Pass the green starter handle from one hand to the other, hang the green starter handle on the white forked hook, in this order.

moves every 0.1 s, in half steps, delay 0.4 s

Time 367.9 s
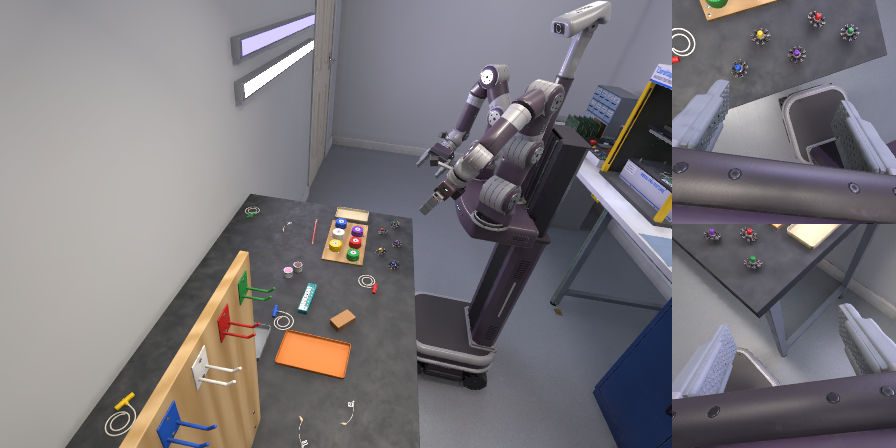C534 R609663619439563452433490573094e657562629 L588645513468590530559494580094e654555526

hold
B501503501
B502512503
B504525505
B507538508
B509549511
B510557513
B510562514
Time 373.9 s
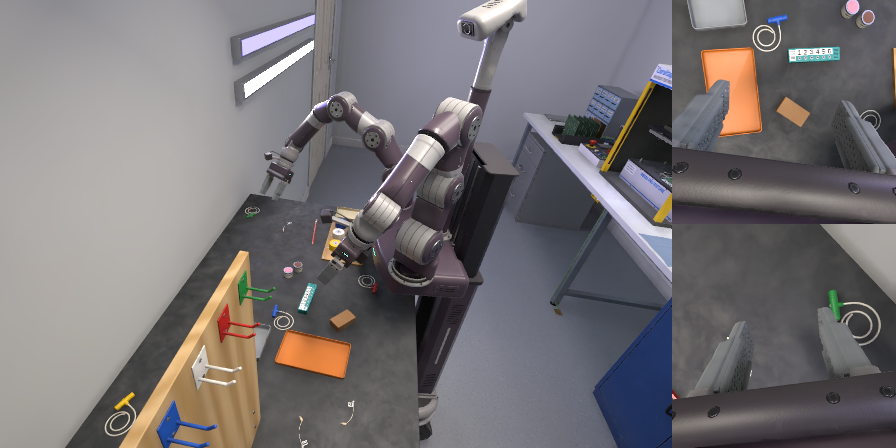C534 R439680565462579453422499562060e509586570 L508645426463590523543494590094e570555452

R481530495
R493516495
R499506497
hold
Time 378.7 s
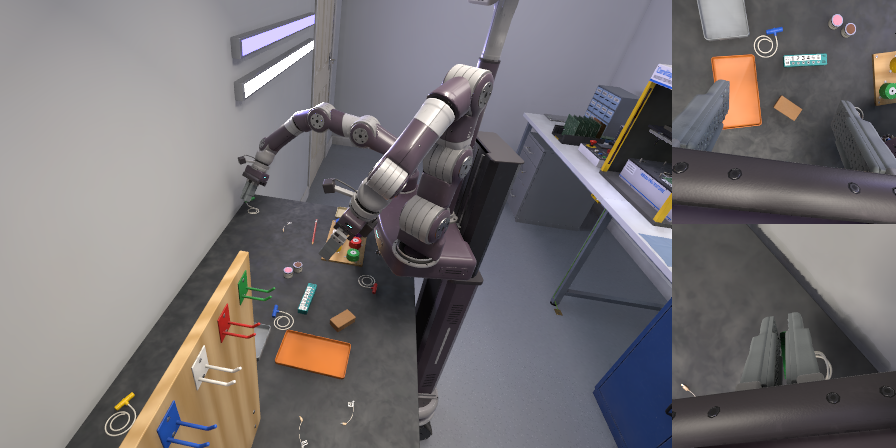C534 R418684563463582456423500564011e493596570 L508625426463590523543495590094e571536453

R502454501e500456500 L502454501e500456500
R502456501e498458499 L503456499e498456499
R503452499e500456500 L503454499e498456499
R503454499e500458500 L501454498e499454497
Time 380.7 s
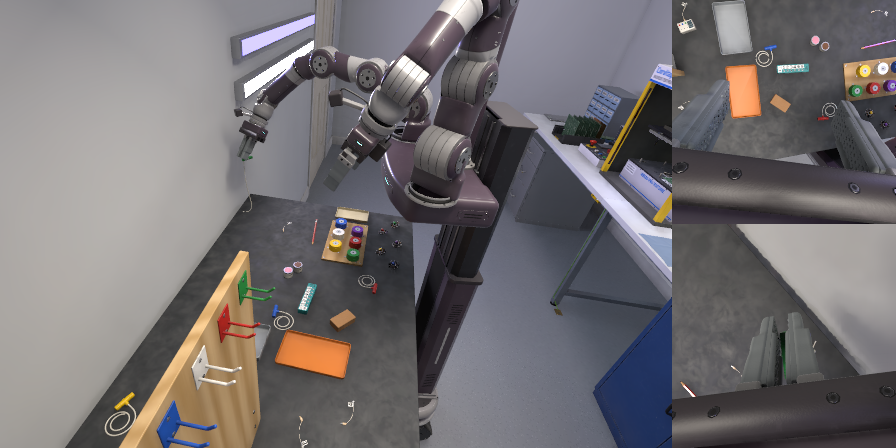C534 R419638563463582456423500564011e493551570 L508580426463590523543494590094e571490453

R503470499e497472501 L503472499e496462494
R503480499e497482501 L503480499e497476497
R500488500 L503488499e500488500
hold
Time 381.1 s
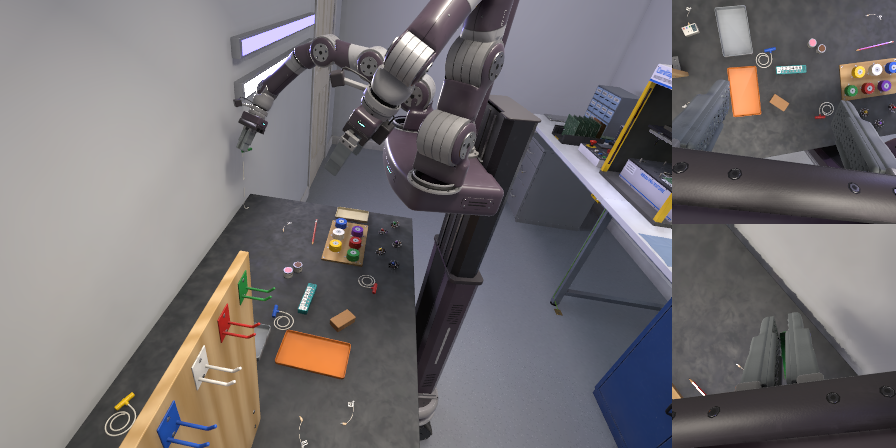C534 R418630563463582456423500564011e493542570 L508571426463590523543494590094e571482453

hold
hold
hold
hold
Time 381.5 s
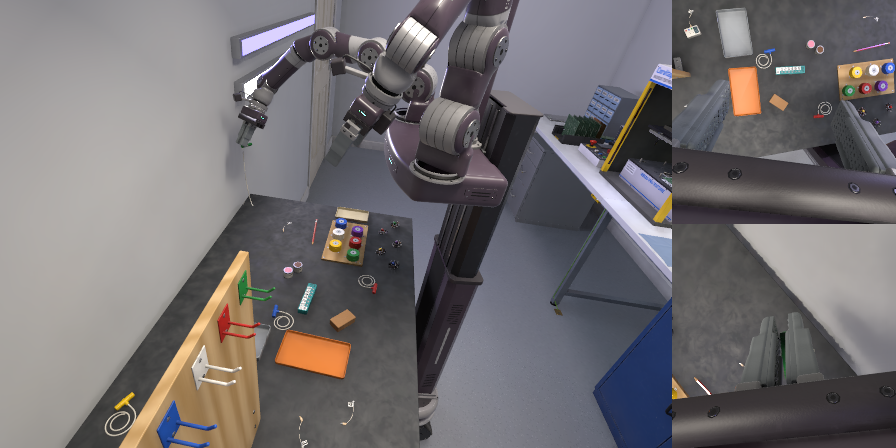C534 R418626563463582456423500564011e492538570 L508567426463590523543494590094e570476452

hold
R503496499
hold
hold
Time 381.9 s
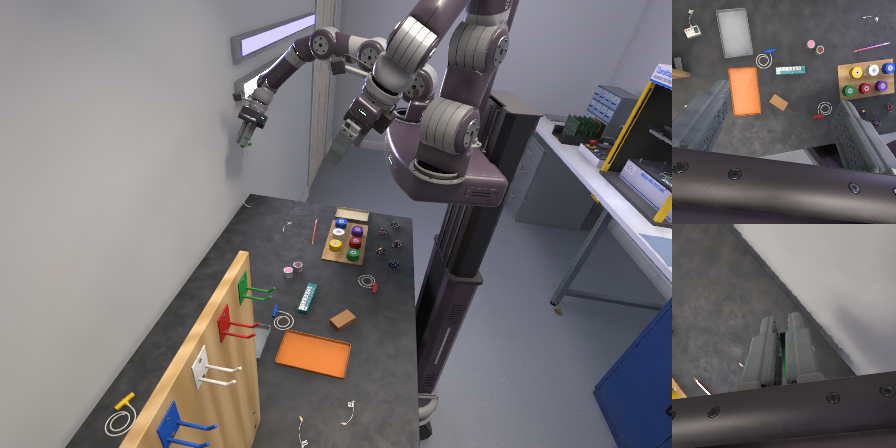C534 R418626563463582456423500564011e492538570 L508567426463590523543494590094e570476452

hold
hold
hold
hold
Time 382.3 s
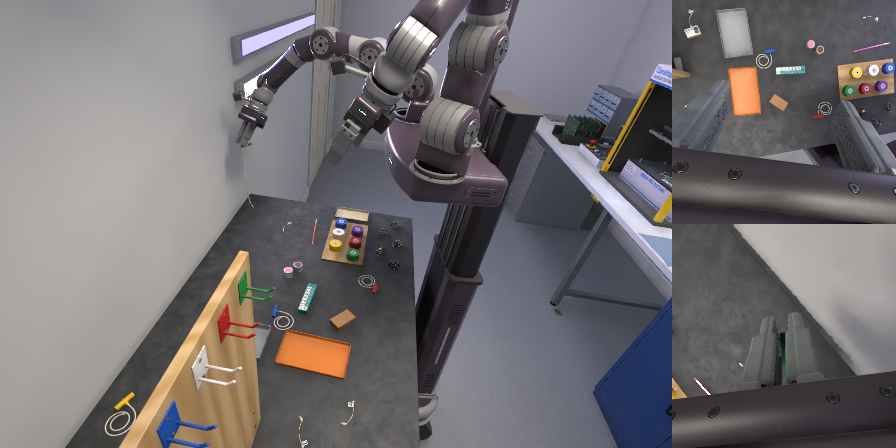C534 R418626563463582456423500564011e493538570 L508567426463590523543494590094e570476452

hold
hold
hold
hold
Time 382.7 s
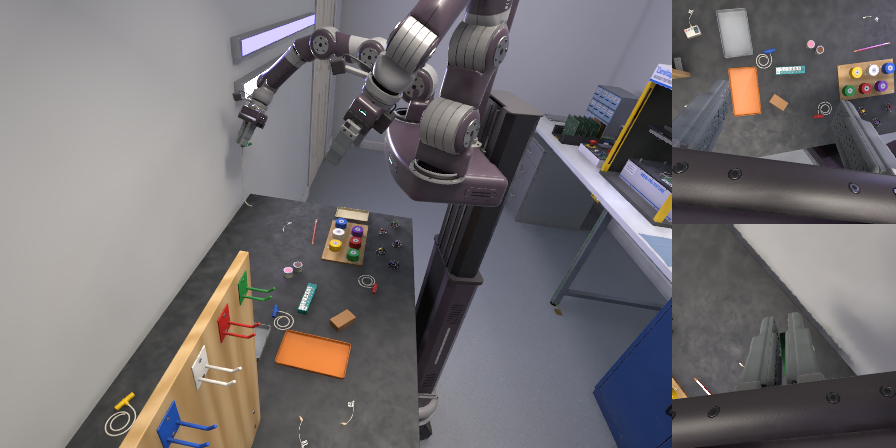C534 R418625563463582456423500564011e493538570 L508567426463590523543494590094e570476452

hold
hold
hold
hold
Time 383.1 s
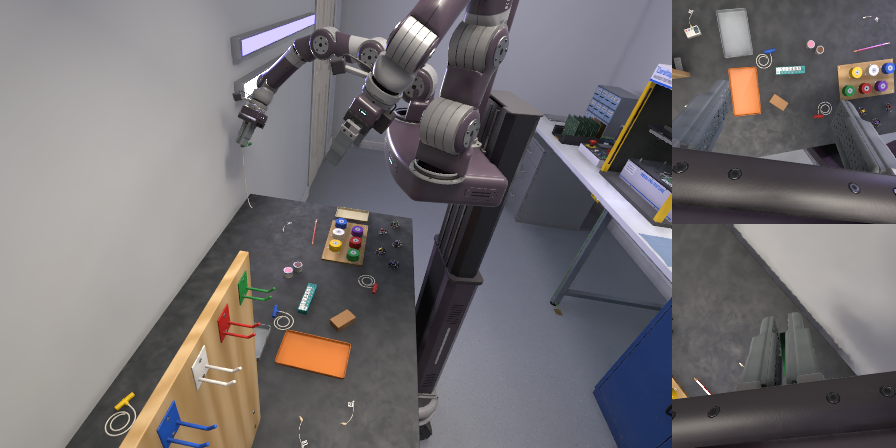C534 R418625563463582456423500564011e493538570 L508567426463590523543494590094e570476452

hold
hold
hold
hold
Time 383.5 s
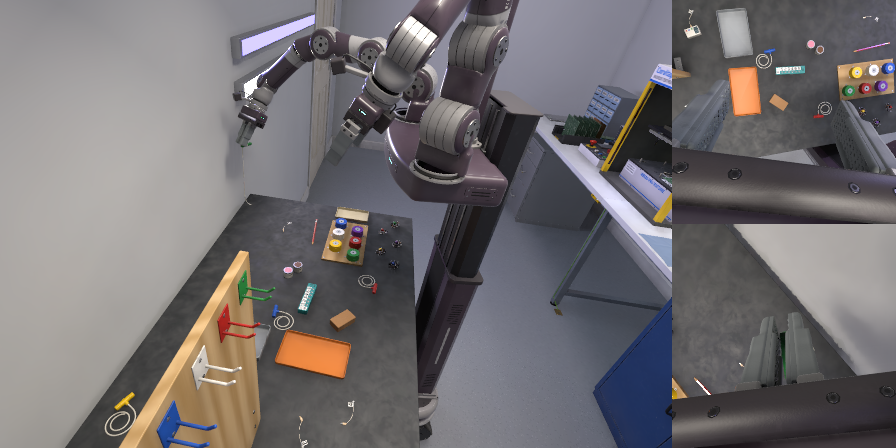C534 R418625563463582456423500564011e493538570 L508567426463590523543494590094e570476452

hold
hold
R509496482497504497500 L494508504505494498500
R515496461492508493500 L482516508511488493500
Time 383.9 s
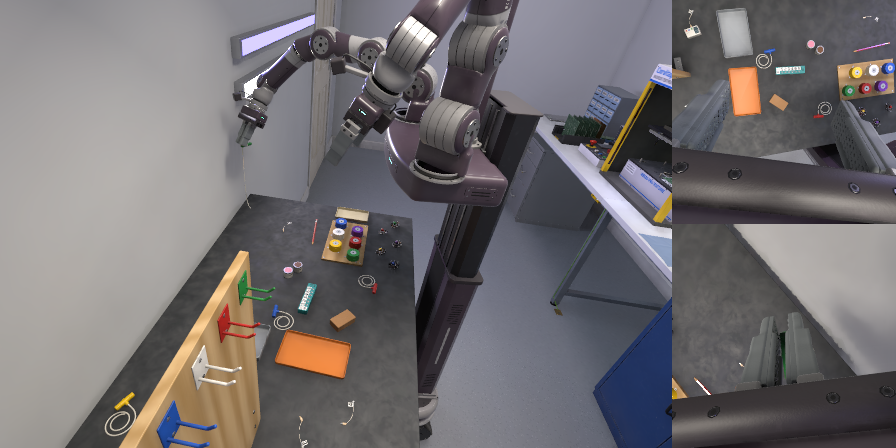C534 R418625563463582456423500564011e493538570 L508567426463590523543494590094e570476452

R521494439489512489500 L472526513516484491500
R525494424484516485500 L465530513519482490500
R530492409481518482500 L465532514519480488500
R536492400480520480500 L464532516519478488500
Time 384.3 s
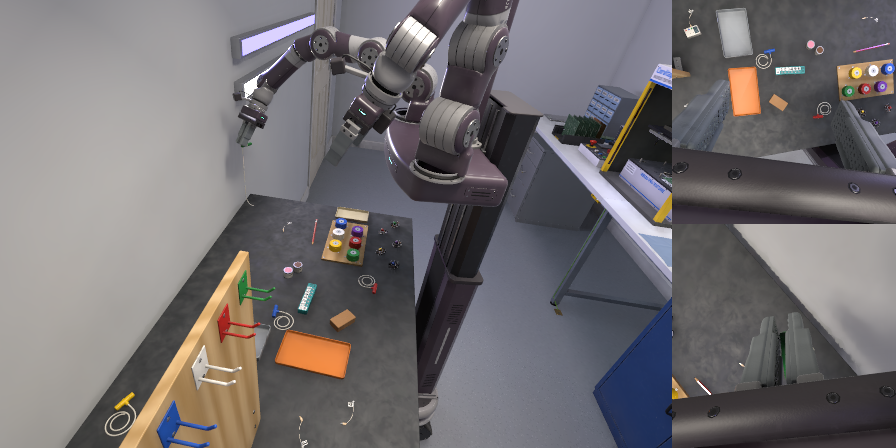C534 R419625562463582455424501564011e493537569 L508568427463590524541493591094e570476451

R537492396479522477500 L463532518519478488500
R537492396479522477500 L463532518518478487500
R535492396479522477500 L463530518518478487500
R535492396479520477500 L463530518518478487460
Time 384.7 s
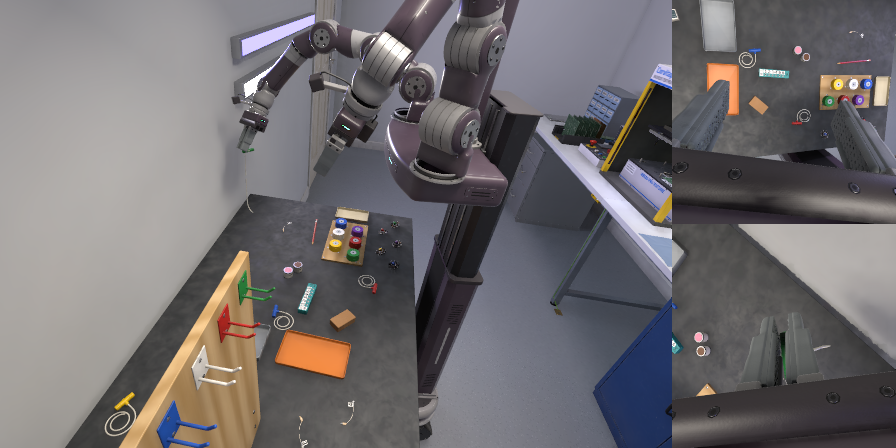C534 R423625547466580451432515572011e492531563 L501574430467589530529479593094e561476443

R535490396479520475500 L463532518518480486460
R537492396479520475500 L463532518518480486460
R535492398481520476500 L461532517518478486500
R535492396482520474500 L461532519516478485500
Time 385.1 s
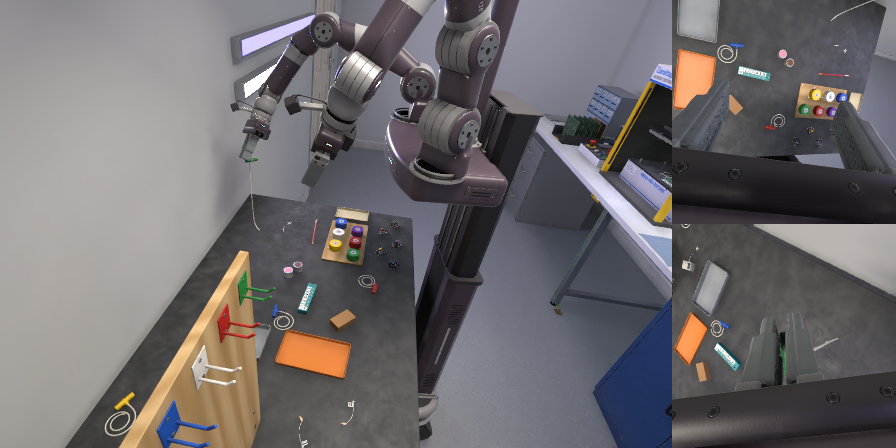C534 R430623528470578446446533577011e493526553 L493580433470588536513467593094e549479437

R535490398482520474500 L462532520517480483460
R536490398482520474500 L464530521517480483474
R536492398482520474500 L464532521517478483500
R536492398483520472500 L466532521515478482500
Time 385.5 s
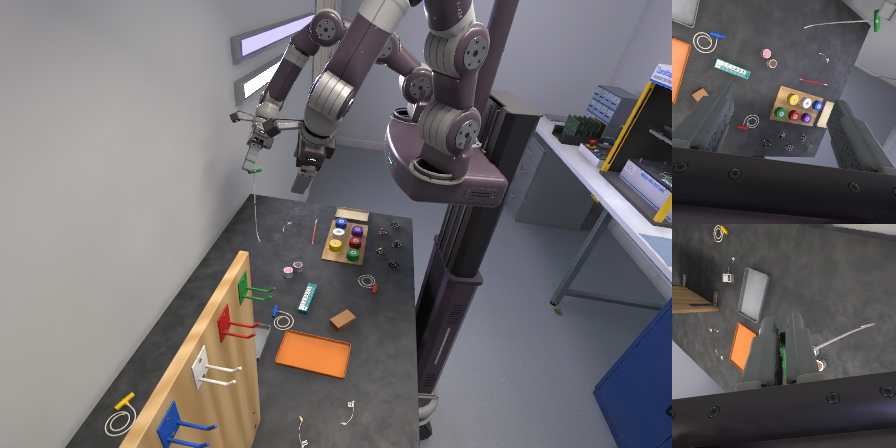C534 R438622504476575438468554578011e493524542 L484587437475586544493453588070e537483431

R535492398483518472500 L468534522515480482500
R533492401483518472500 L472534524515482482500
R532492410487516473500 L476532523512484485500
R529492419488514476500 L483530523509486488500
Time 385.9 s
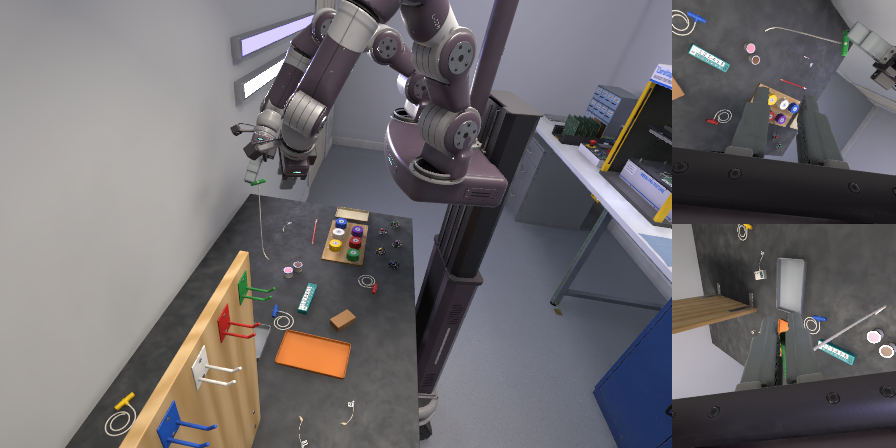C534 R445621482480571433491567573011e495523530 L476594441479584551474445580028e525490428

R522492438490508486500 L490524520505492493500
R516494457496504494500 L496518516
R510494478498502499500 L500506511
L502500507
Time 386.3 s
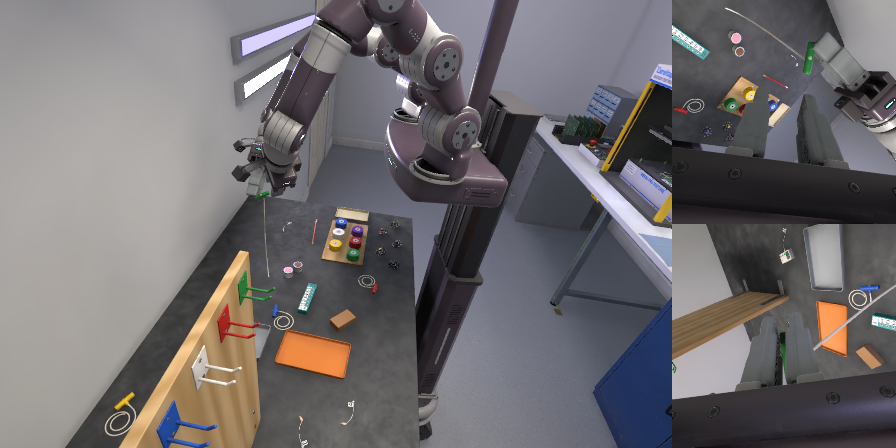C534 R451620463485567428512574566011e497524518 L470601445483581556459442571028e515497426

hold
hold
hold
hold
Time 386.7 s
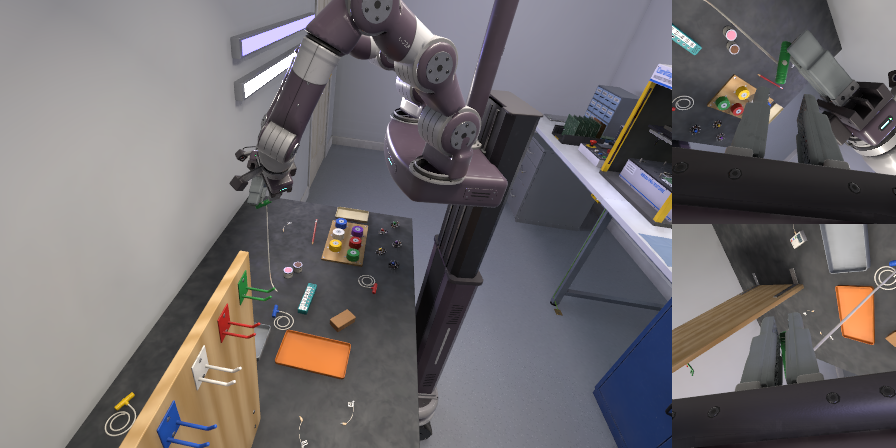C534 R455619450487565425523575562011e499525512 L468606448484580558453442567028e512501427

hold
R502498505 L505496504
hold
R503498503
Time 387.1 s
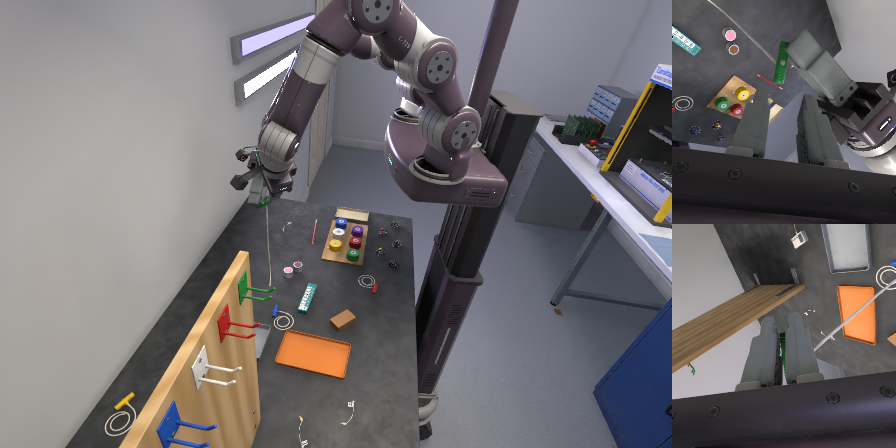C534 R455619451487565425523575562011e499525512 L468606448484580557453442567028e512501427

hold
hold
hold
hold
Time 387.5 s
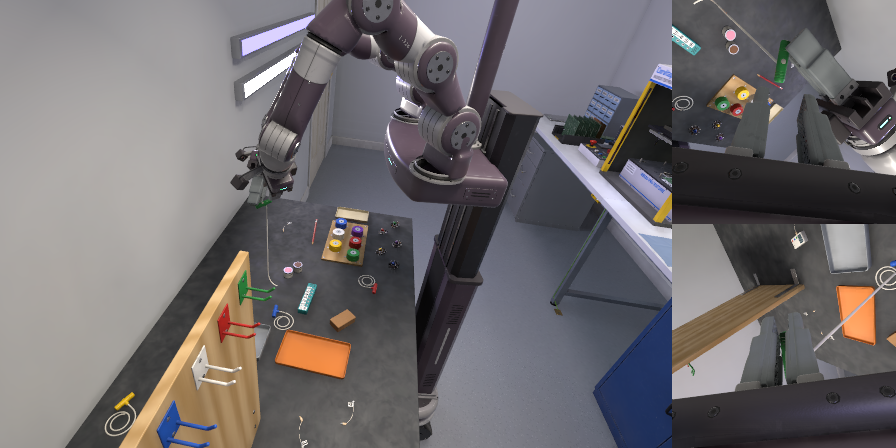C534 R455619451487565425523575562011e499525512 L468606448483580557453442567028e512500427

hold
R503498503 L506512513
L507528522
L507534526
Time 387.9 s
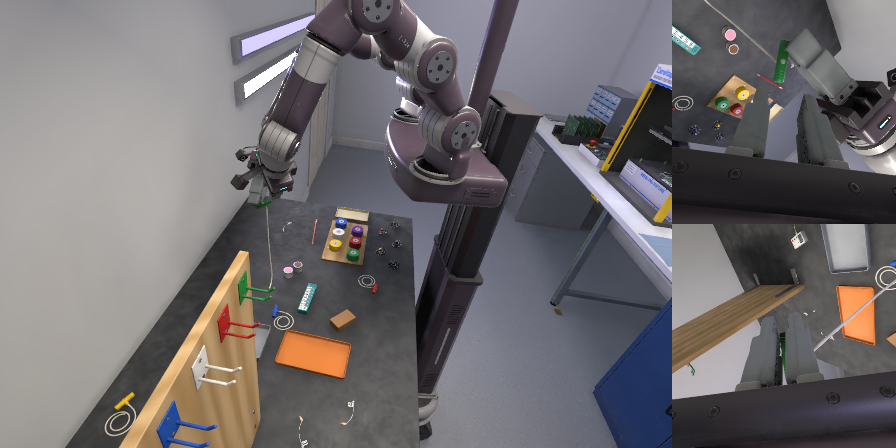C534 R455619451487565425523575562011e499525512 L468606448483580558453442567028e512500427

L506532524501498503500
L505528521
L504524519
L501516515
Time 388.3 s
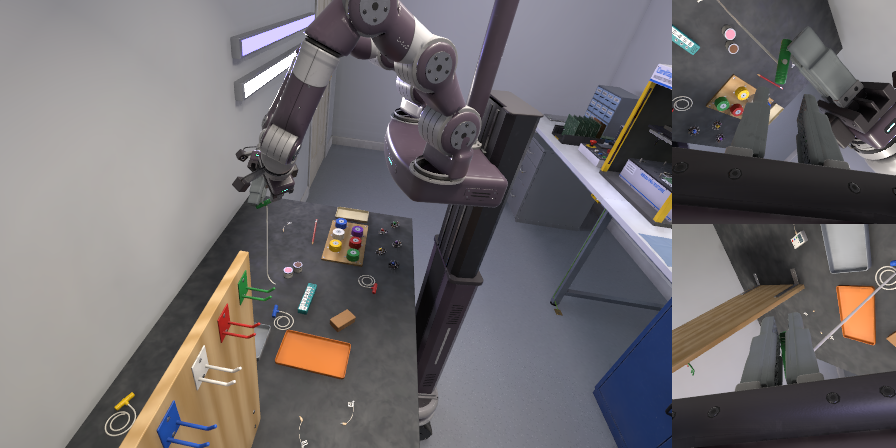C534 R455619451487565425523575562011e499525512 L469609450484580558453442567028e510502428

L499512513
hold
hold
hold
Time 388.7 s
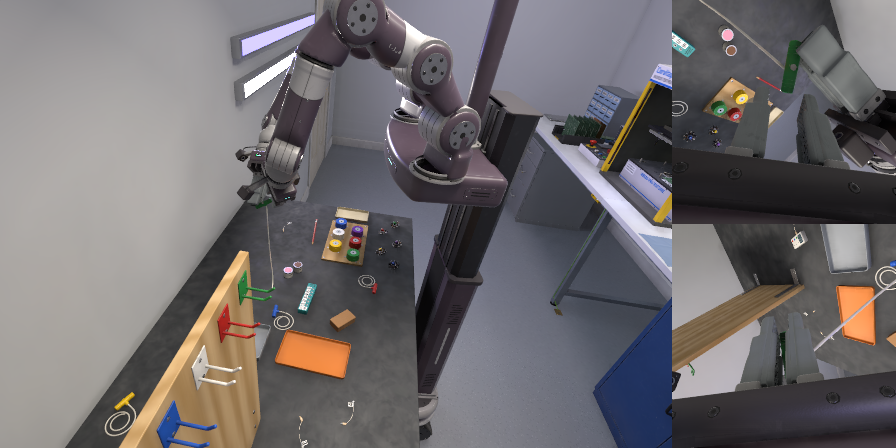C534 R455619451487565425523575562011e499525512 L469615454483580558453442566028e507506429

hold
hold
hold
hold
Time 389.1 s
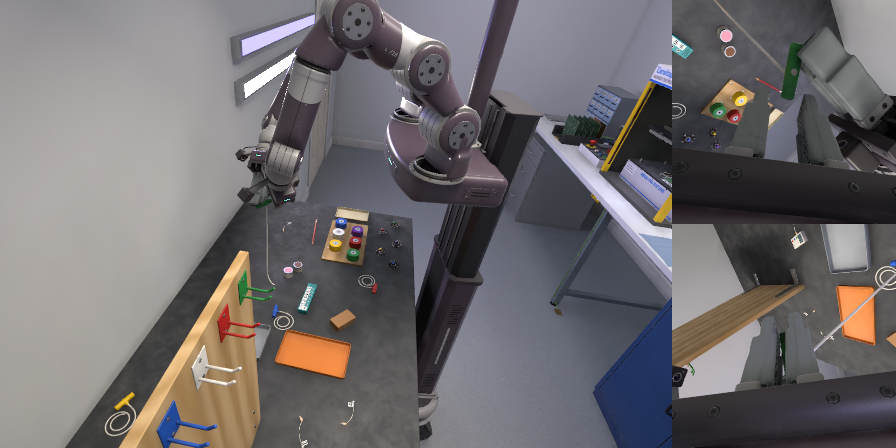C534 R455619451487565425523575562011e499525512 L469617456483580558453442566028e506508429

hold
L502500507
L503502510
L503502510
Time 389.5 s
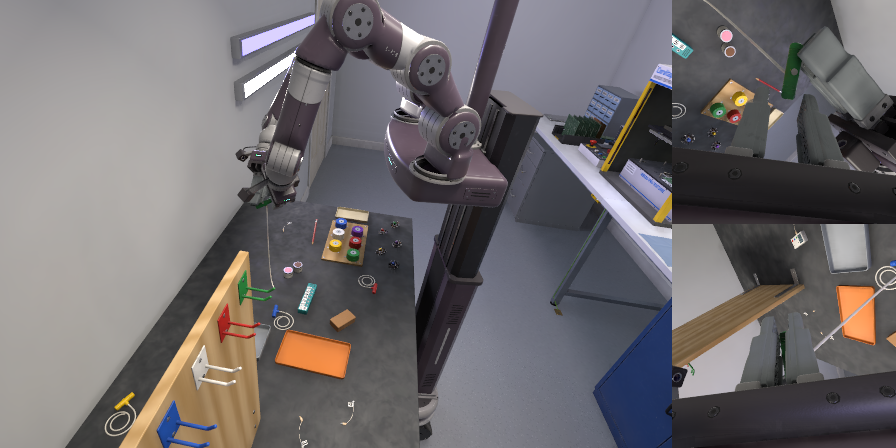C534 R455619451487565425523575562011e499525512 L469617456482580558453441566028e506507429

hold
hold
hold
L504498501500500500472
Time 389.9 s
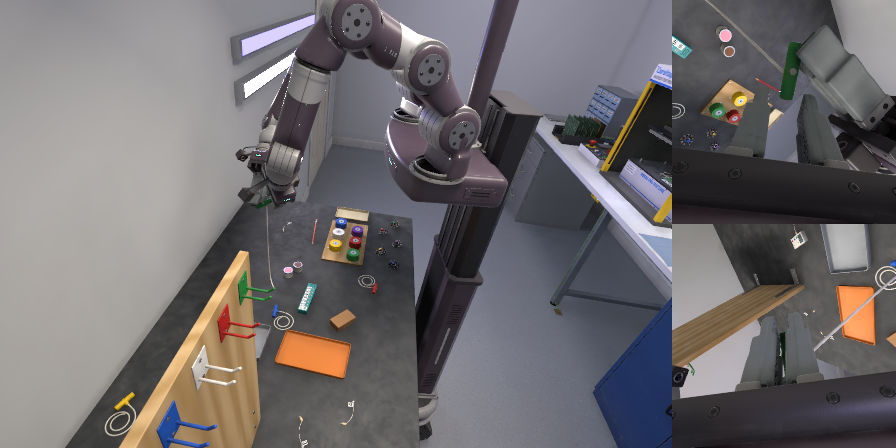C534 R455619451487565425523575562011e499525512 L469617457483580558453442566028e505508430

hold
hold
hold
hold
hold
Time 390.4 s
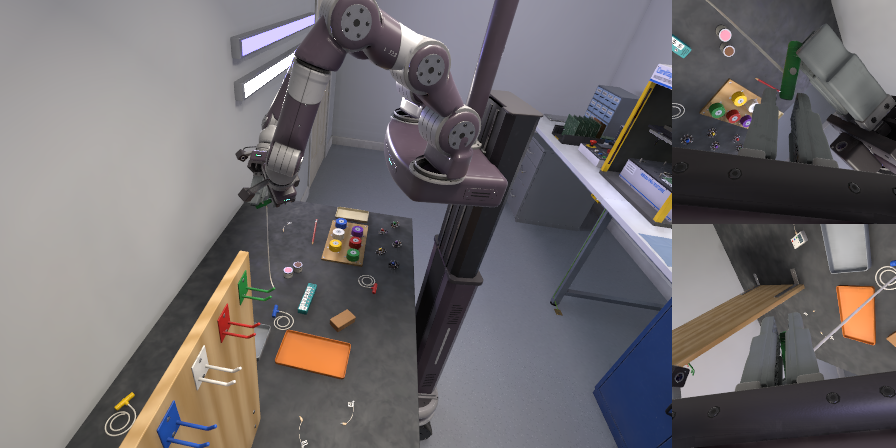C534 R455619451487565425523575562011e499525512 L469617457483580558453442566011e505508430

hold
hold
hold
hold
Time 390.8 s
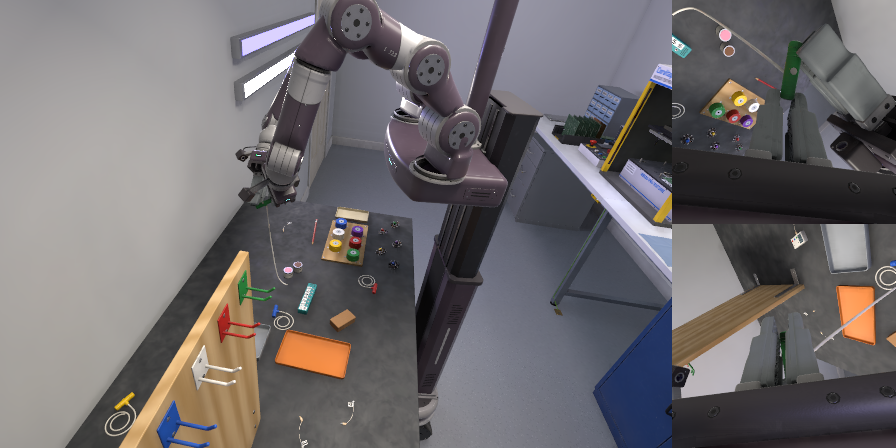C534 R455619451487565425523575562011e499525512 L469617457483580558453442566010e505508430

hold
hold
hold
hold
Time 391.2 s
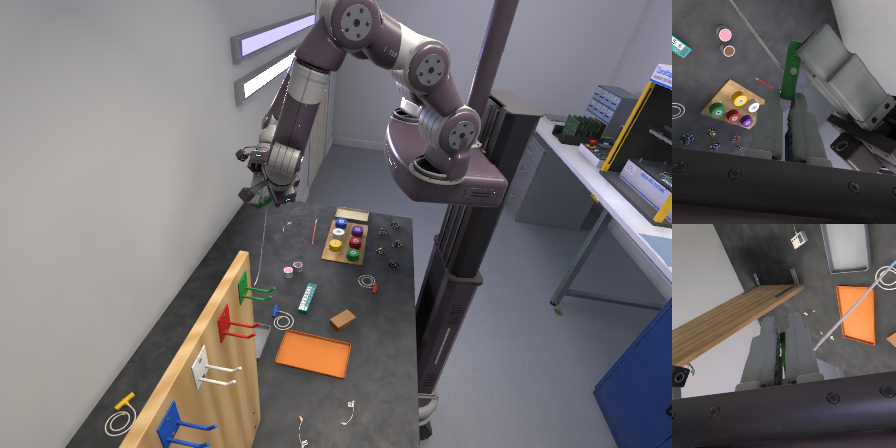C534 R455619451487565425523575562011e499525512 L469617457483580558453442566010e505508430

hold
hold
hold
hold
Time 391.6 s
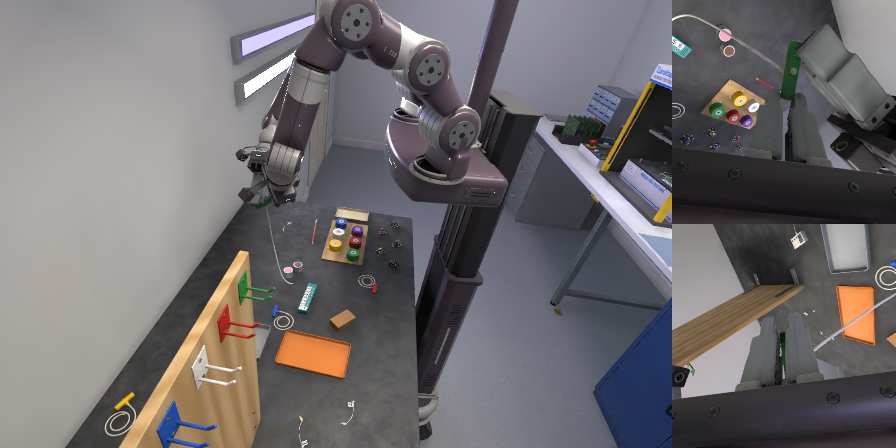C534 R455619451487565425523575562011e499525512 L469617457483580558453442566010e505508430

hold
hold
hold
hold
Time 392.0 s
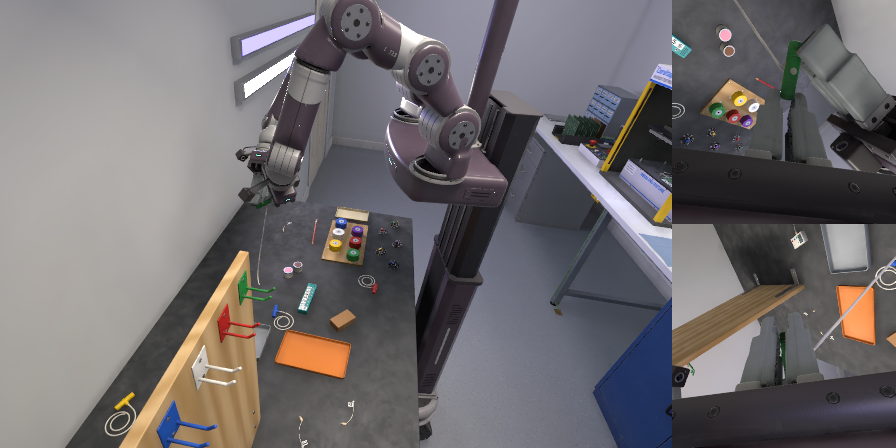C534 R455619451487565425523575562011e499525512 L469617457483580558453442566010e505508430

hold
hold
hold
hold
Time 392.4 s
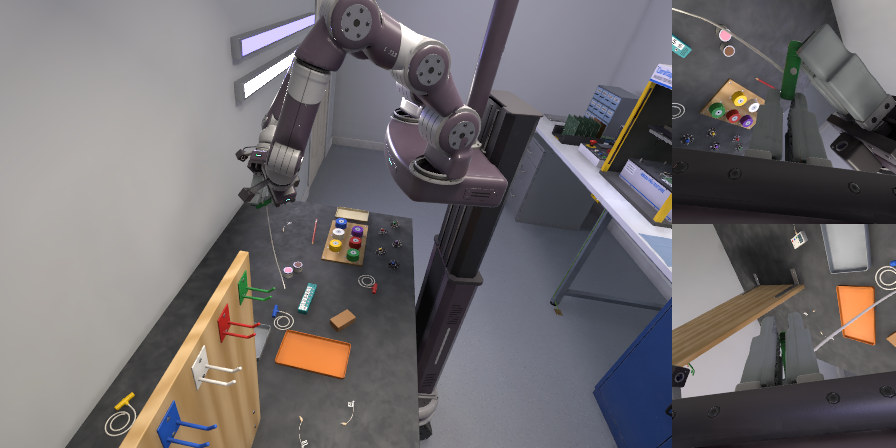C534 R455619451487565425523575562011e499525512 L469617457483580558453442566010e505508430

hold
hold
hold
hold
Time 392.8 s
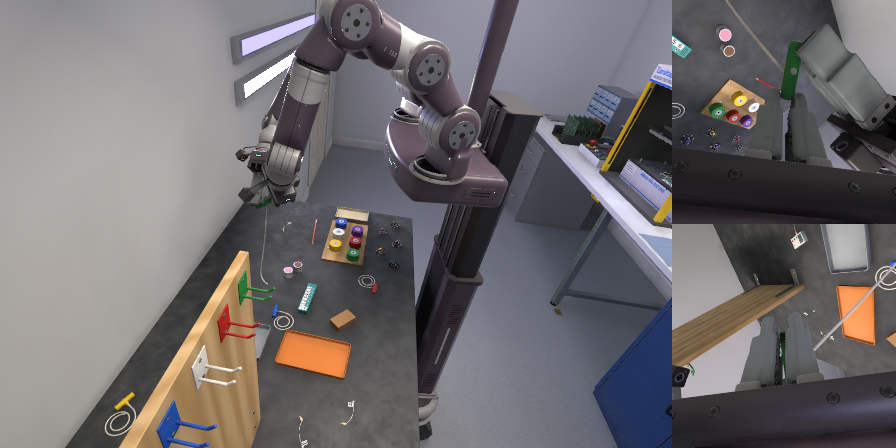C534 R455619451487565425523575562011e499525512 L469617457483580558453442566010e505508430

hold
hold
hold
hold
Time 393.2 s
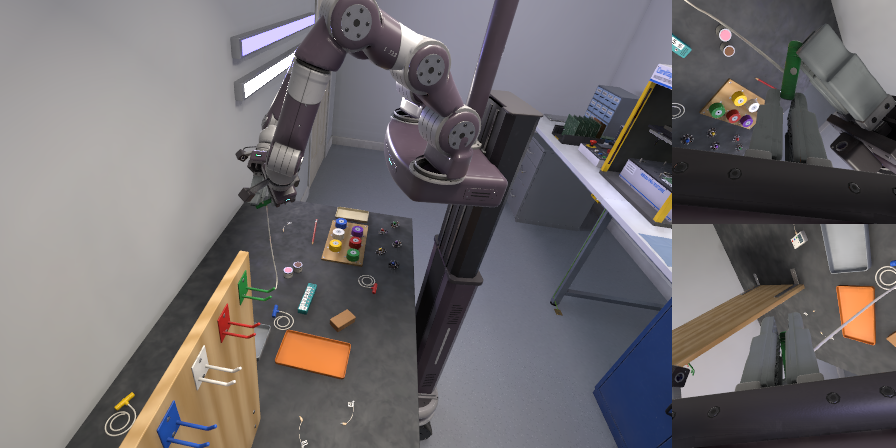C534 R455619451487565425523575562011e499525512 L469617457483580558453442566010e505508430

hold
hold
hold
hold
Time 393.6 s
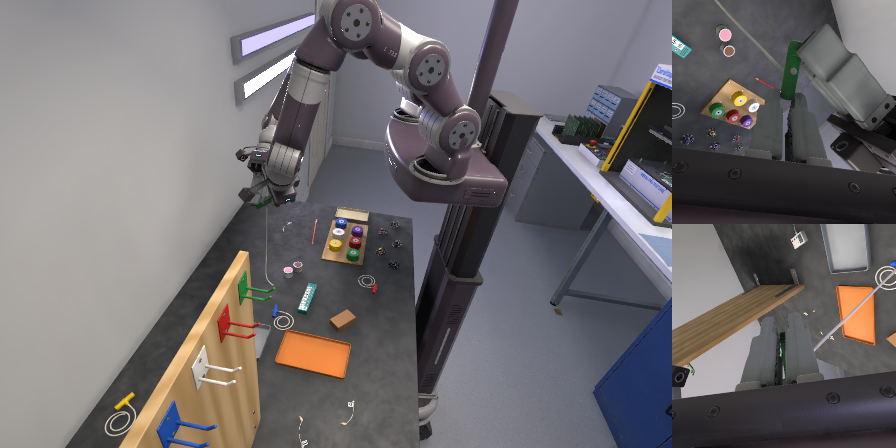C534 R455619451487565425523575562011e499525512 L469617457483580558453442566010e505508430

hold
hold
hold
hold
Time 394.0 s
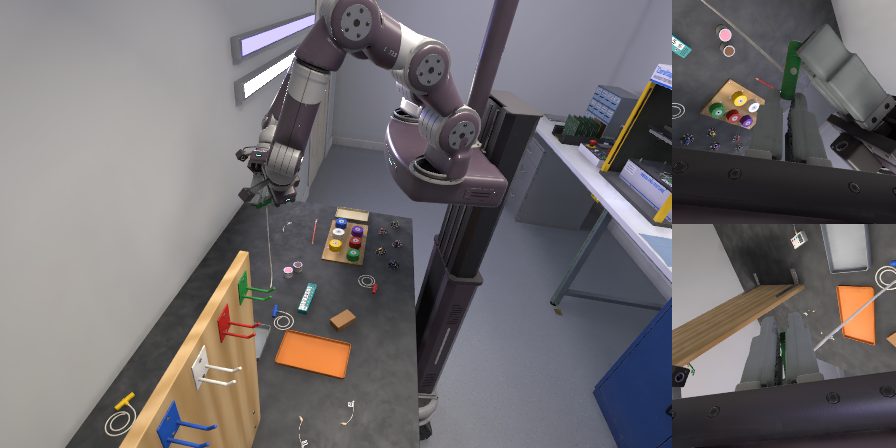C534 R455619451487565425523575562011e499525512 L469617457483580558453442566010e505508430

hold
hold
hold
hold
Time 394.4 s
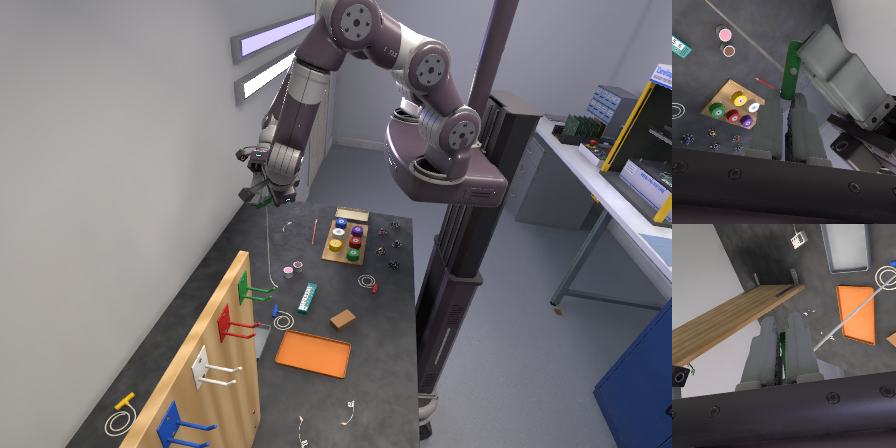C534 R455619451487565425523575562011e499525512 L469617457483580558453442566010e505508430

hold
hold
hold
hold
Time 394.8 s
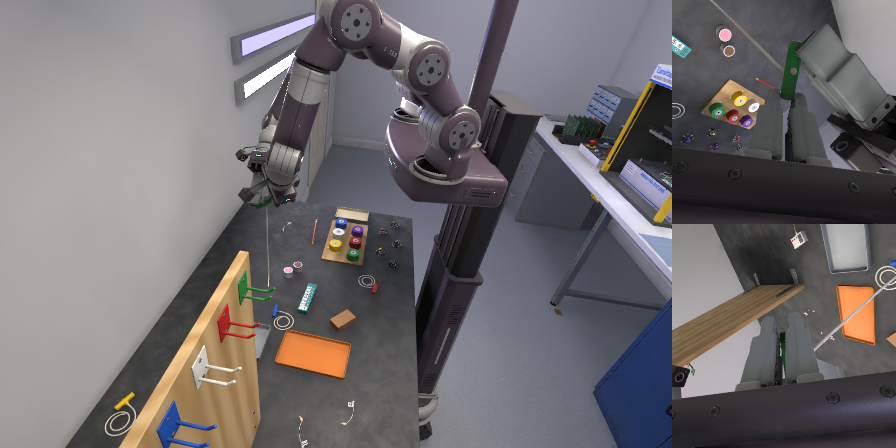C534 R455619451487565425523575562011e499525512 L469617457483580558453442566010e505508430

hold
hold
hold
hold
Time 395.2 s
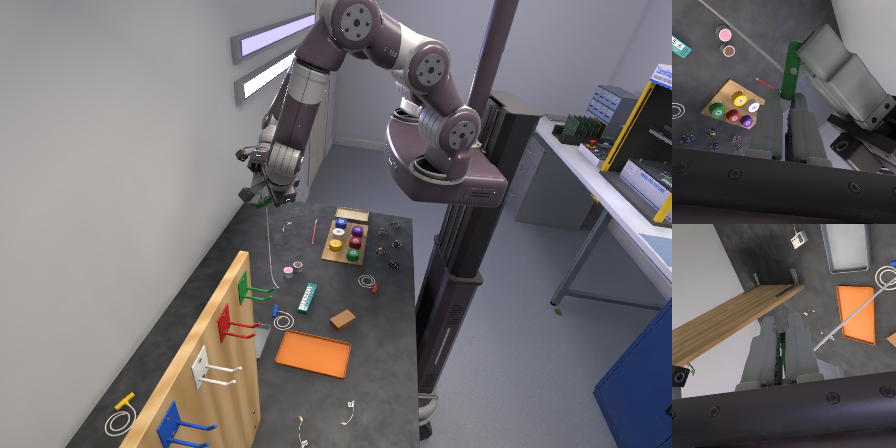C534 R455619451487565425523575562011e499525512 L469617457483580558453442566010e505508430

hold
hold
hold
hold
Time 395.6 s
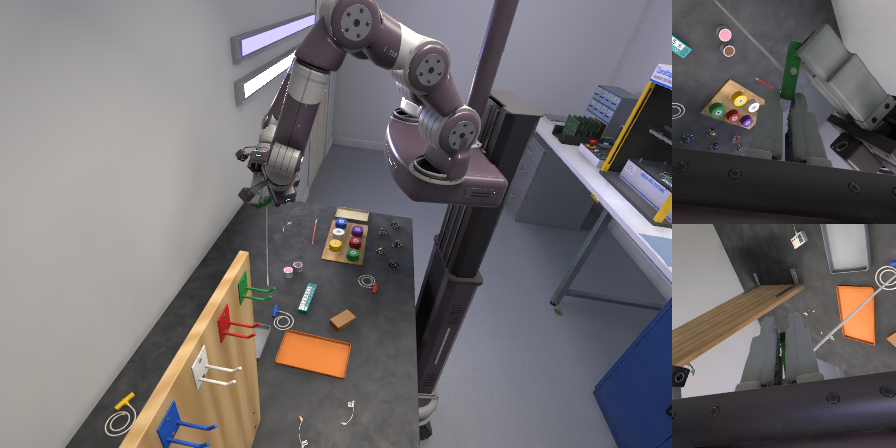C534 R455619451487565425523575562011e499525512 L469617457483580558453442566010e505508430

hold
hold
R503498503500500500517
hold
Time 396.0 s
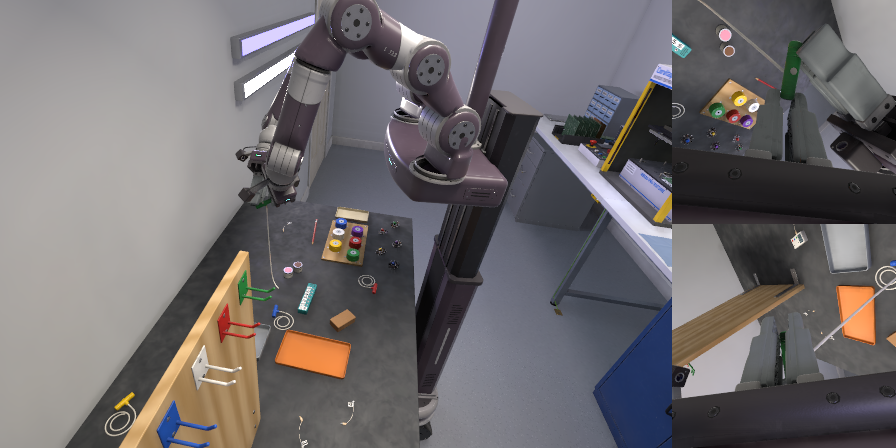C534 R455619451487565425523575562011e499525512 L469617457483580558453441566010e505508430

hold
R502498501
hold
R503492510
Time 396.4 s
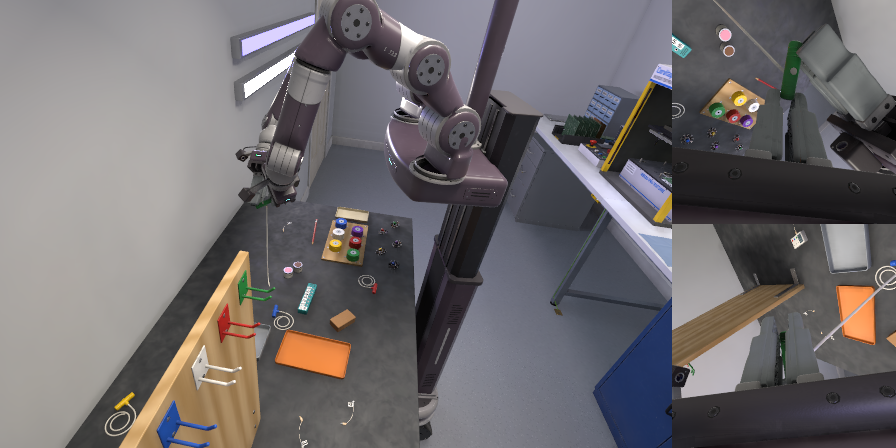C534 R455619451487565425523575562011e499525512 L469617457483580558453442566010e505508430

R503484520
R500474534 L508494495497496501500
R497466546500502500500 L520488482494492500500
R487464562500506500500 L534478466489484500500
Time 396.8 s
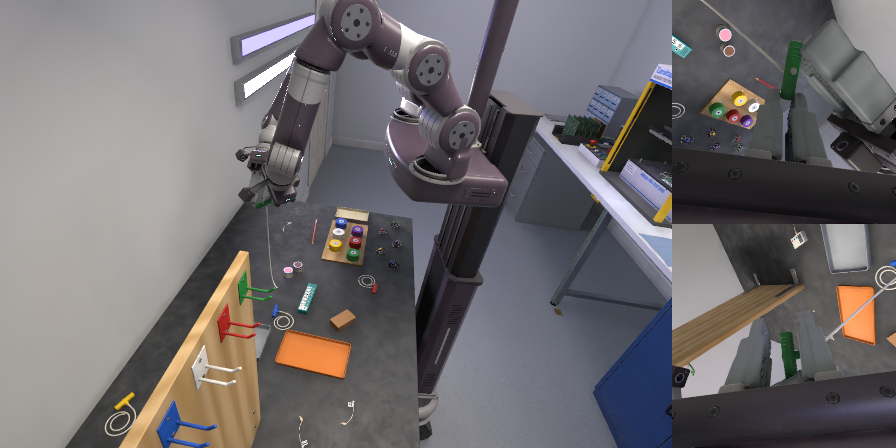C534 R455619451487565425523575562028e499525512 L469617457483580558453442566010e505508430

R477470577500512500532 L548472452487478501500
R469480582500516500500 L558466438485472501500
R464492578500516500500 L563460430483470500500
R464498566500512500500 L562456421480466501500
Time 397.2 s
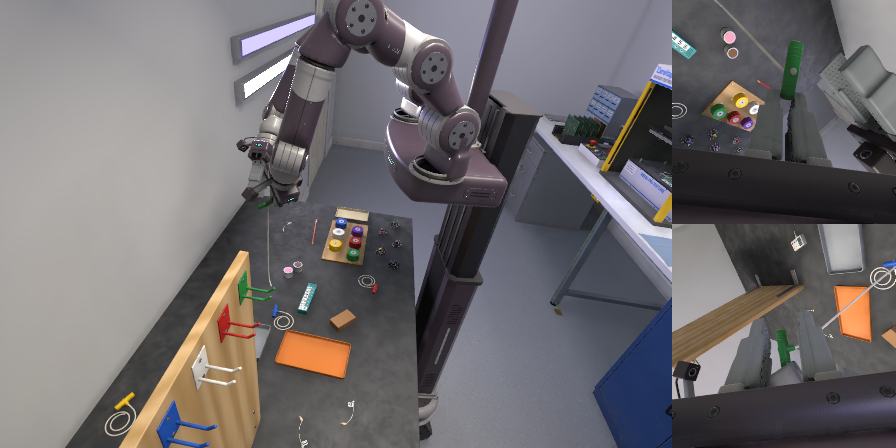C534 R454613458486565425524575561028e499520516 L471616454480581555450443566010e507506430

R469500553500510500500 L557456417481466504500
R481498533500508500500 L550456412483466504500
R494498515 L544454406483464504500
L538456401483464504500
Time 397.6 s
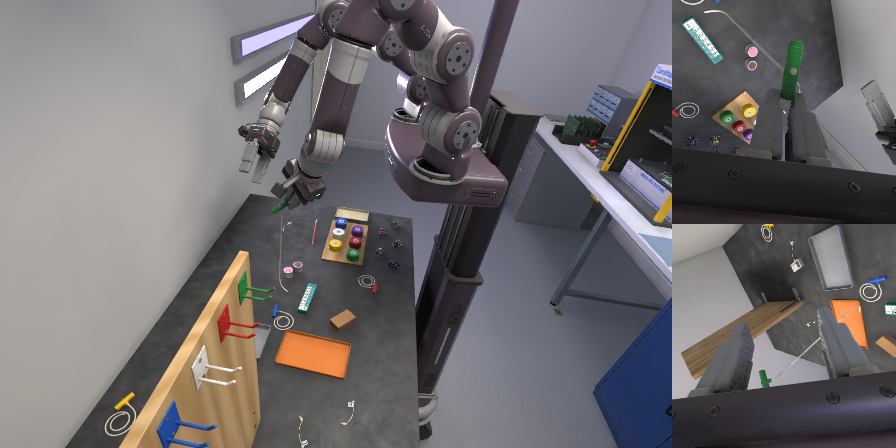C534 R447610474478565427530575559060e499516526 L483609441469586541438449560010e520496427

L533460397485464507500
R502500501 L523466393484466509500
L515472388486464510500
L507478387485464511500
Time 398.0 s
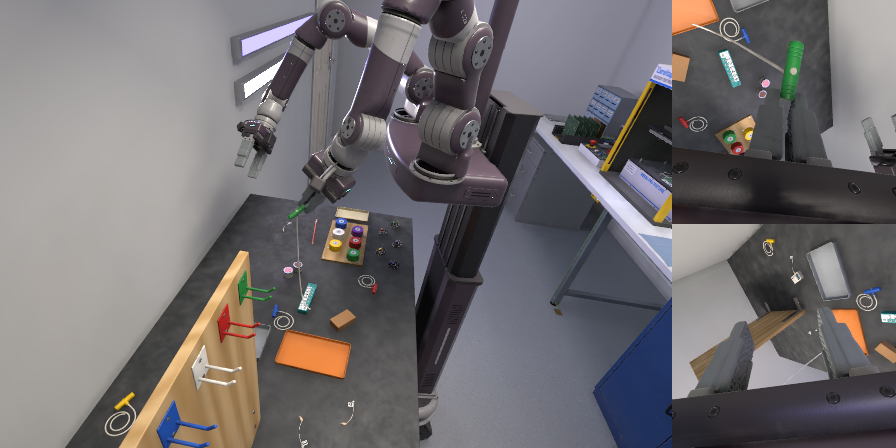C534 R443610480476565428533575557060e497517530 L492599422457588521427453548010e537486426

L502482383484464513500
L500484382485466516500
L500484382485466516500
L499484384487468517500
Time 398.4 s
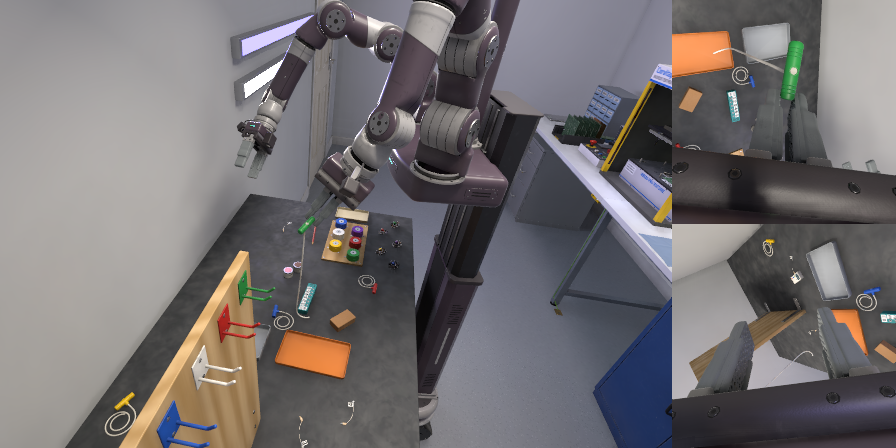C534 R443610480475565428533575557060e497517530 L496593400449586501419451534010e547483425

L501484385488472515500
L501486385492480510500
L500488387
L499488389
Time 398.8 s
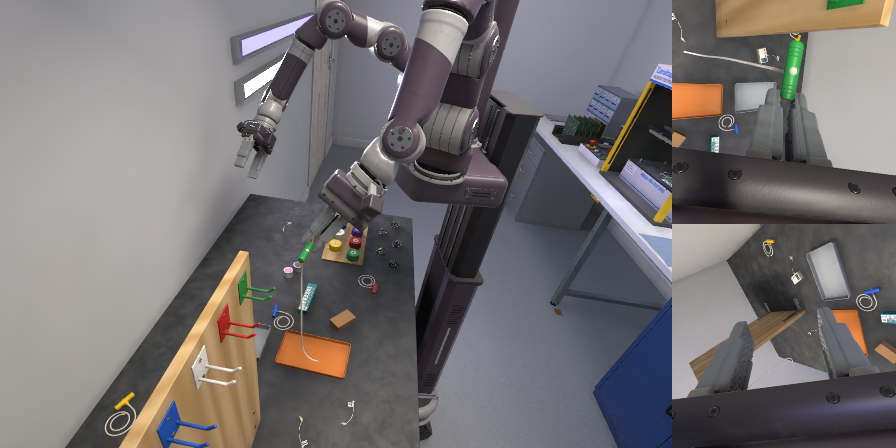C534 R443610480475565428533575557060e497517530 L495591376442579481419445519010e548486420

L500488387497498501500
L498488392
L495488400
L485490415
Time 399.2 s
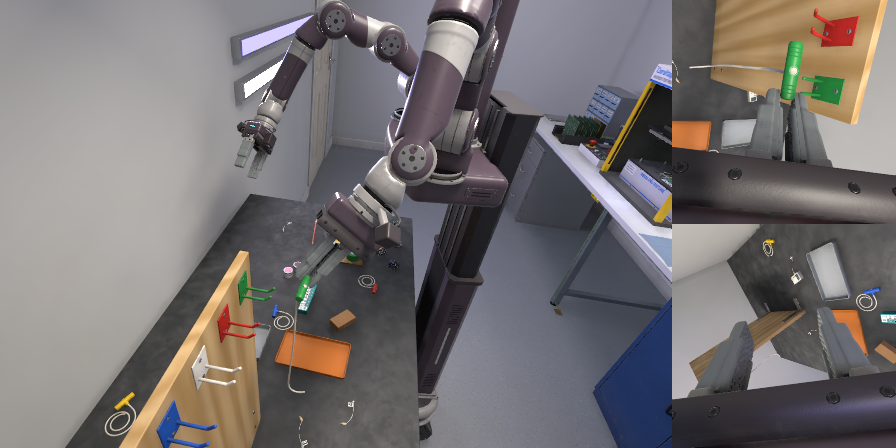C534 R443610480475565428533575557060e497517530 L495589353441575472420441512010e548491409

L471490436
L464492459
L463494484
L473496498
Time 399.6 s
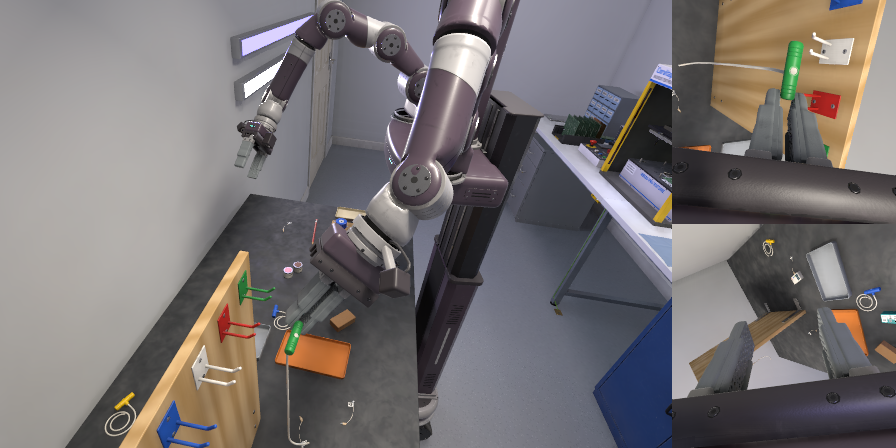C534 R443610480475565428533575557060e497517530 L494588331441575472420441512010e547497397

L489494502
hold
hold
hold
